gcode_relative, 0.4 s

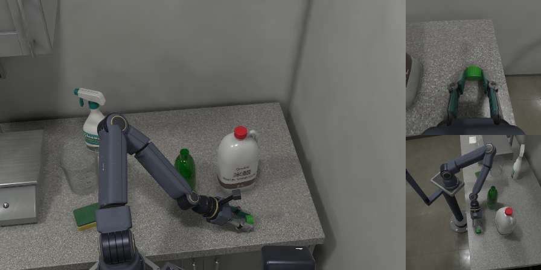R 497 -154 23, 56 -56 -60, -71 -71 0, 34. Camera -325 -579 1372, 55 41 -73, 61 -79 2

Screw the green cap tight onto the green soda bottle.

G91 G1 X0.0 Y-0.1 Z5.9 A12.6 B12.1 C1.2 S0.0
